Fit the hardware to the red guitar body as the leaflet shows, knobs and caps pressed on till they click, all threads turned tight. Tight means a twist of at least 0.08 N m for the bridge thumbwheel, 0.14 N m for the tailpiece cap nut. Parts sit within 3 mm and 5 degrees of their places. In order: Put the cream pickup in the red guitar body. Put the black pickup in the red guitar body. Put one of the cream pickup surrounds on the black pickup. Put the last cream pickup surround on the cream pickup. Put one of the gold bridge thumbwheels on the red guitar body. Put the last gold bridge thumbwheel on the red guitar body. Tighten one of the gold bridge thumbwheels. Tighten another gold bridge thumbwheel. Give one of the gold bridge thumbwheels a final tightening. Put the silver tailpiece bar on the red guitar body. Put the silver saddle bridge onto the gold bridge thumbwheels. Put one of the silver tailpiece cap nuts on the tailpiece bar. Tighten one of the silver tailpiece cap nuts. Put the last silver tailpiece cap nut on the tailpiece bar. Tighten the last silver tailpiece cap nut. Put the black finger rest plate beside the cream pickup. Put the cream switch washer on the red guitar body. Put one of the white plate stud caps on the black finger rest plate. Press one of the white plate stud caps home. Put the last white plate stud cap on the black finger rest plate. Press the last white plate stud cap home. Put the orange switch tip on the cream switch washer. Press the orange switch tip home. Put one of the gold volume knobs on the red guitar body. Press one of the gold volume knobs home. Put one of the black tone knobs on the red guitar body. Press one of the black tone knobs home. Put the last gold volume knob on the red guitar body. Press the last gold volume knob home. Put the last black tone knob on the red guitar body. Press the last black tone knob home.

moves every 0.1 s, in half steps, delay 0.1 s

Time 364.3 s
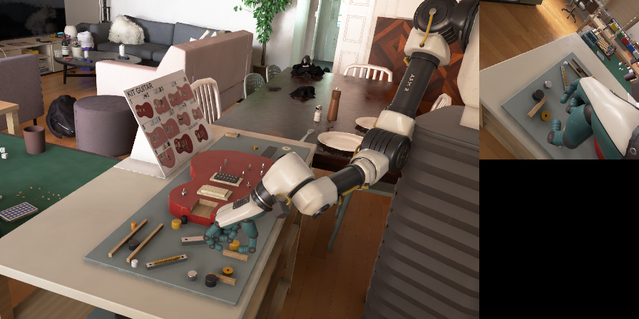C524 R507640430500600500400500505019t517523607i517571607m506544574r490540566l479539560e596590477

R502558500
R502548500
R504534499
R502518502
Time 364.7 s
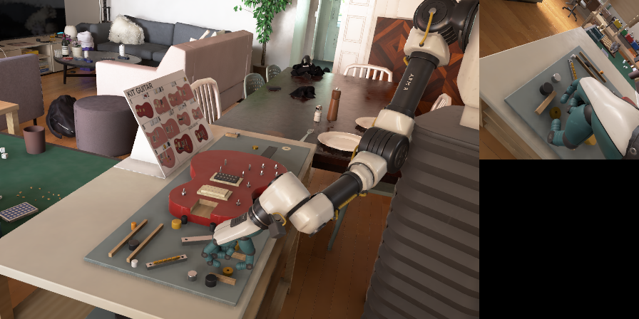C524 R506652429500600501400500505019t517523607i517571607m506544574r490540566l479539560e594590476

R502506502
hold
hold
R502500500500500498500t500505500i500496501
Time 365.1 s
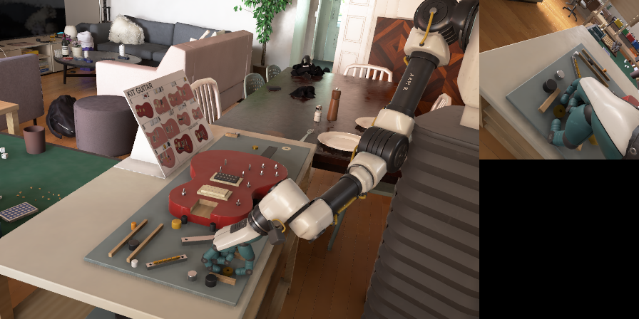C524 R506654430499600500400499505019t517523606i517571607m506544574r490540566l479539560e594590476

hold
Ri501495501
Rt501502500i501495500
Ri501495500
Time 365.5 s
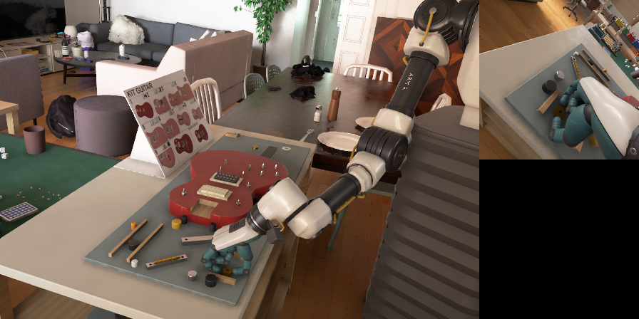C524 R506654430500600500400500505014t517527606i517568608m506544574r490540566l479539560e594589476

Rt500502500i500495500
Rt500502500i500495500
Rt500503500i500495500
Rt500500499i500499499
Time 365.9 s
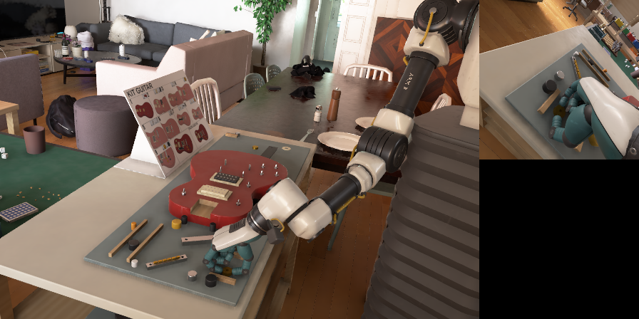C524 R506654430500600500400500505009t517530607i518563608m506544574r490540566l479539560e594589476

Rt500502498i500497498m500500498r500500498l500500498
R506498501i501497498m500500497r500500497l501500497
R506488501t501504499i501496499m500500497r500500497
R504472501i501495499m500500497r500500497l501501497
R502446502t500503499m500500497r500500497
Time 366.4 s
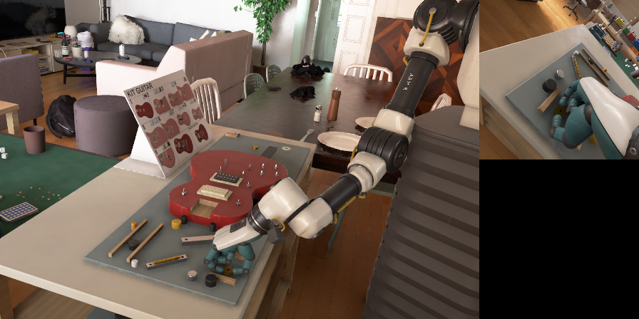C524 R506653430500600500400500505008t518530606i518563607m506544571r490540563l479539557e594590476

R505426509m500500497r500500497l500500498
R516414530500502500500m500500497r500500497l500500498
R526414553
R535436580500502500500m500500497r500501498l500501498
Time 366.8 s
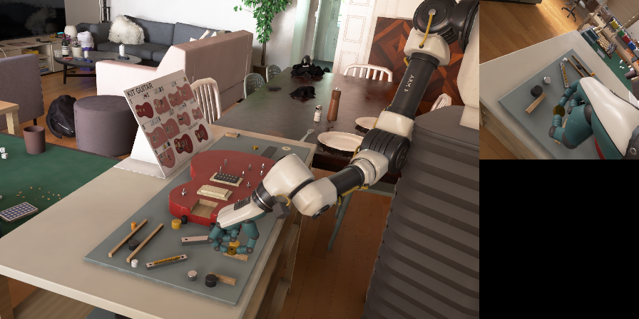C524 R508639433500600500400500505008t518530606i518563608m506544567r490540559l479540554e597592479

R542462597500502500500
R547484608502504500500
R547492608m500501498r500501499l500501499
R547496608502504500500
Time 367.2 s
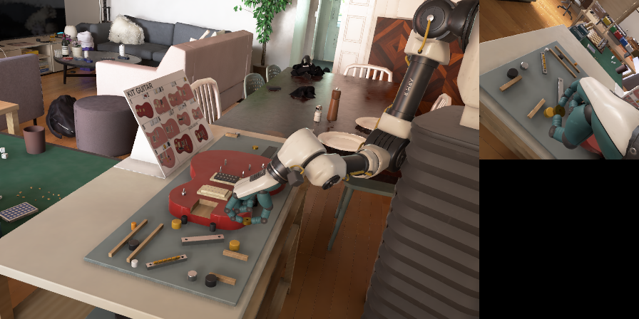C524 R516633452500600500400500507008t518530606i518563608m506544565r490541558l479541552e604597495

R547496606
R544498599500504500500r499501499
R538498586
R529498565
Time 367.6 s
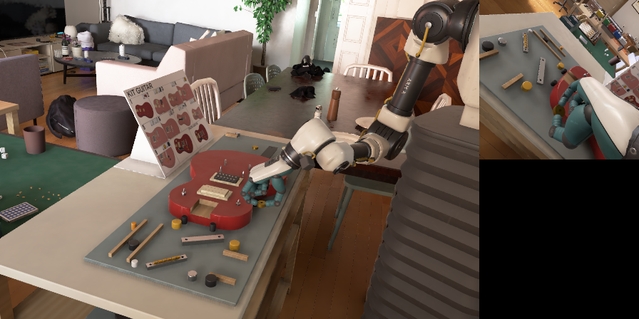C524 R525633473499600500400499509008t518531606i518563608m506545563r490542557l478542551e611597518

R520498544
R509498519
hold
R500496498
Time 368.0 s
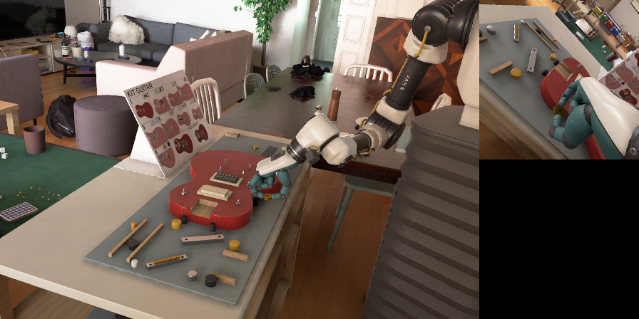C524 R529633481500600500400500509008t518531606i518563608m506545563r490542557l478542551e613594532

hold
hold
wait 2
R500500498
hold
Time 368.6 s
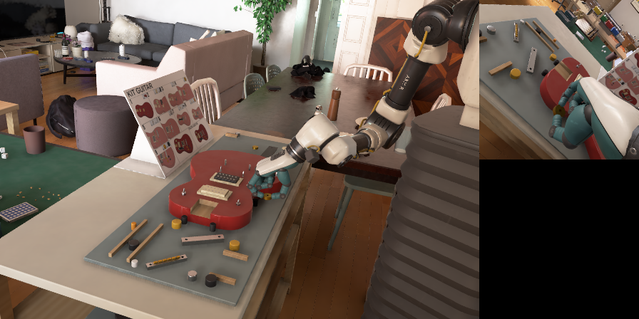C524 R528633481500600500400500510008t518531606i518563608m506545563r490542557l478542551e613594532

hold
hold
hold
B504500493
B510499481
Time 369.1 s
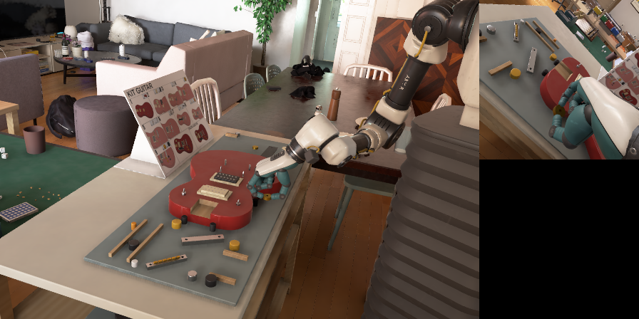C524 R528633481500600500400500510008t518531606i518563608m506545563r490542557l478542551e613594532

B517499467
B523498455
B528497444
B533496435
